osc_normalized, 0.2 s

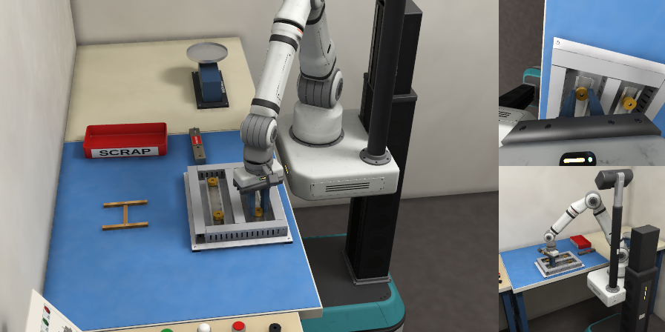R 303 404 895, 0 0 -100, 95 30 0, 23. Base. Camera 529 1731 1959, -12 -81 -57, -99 15 0

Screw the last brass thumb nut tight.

[0.000, 0.000, 0.000, -0.003, -0.004, -0.585, 1.00, 0.000, 0.000, 0.000]
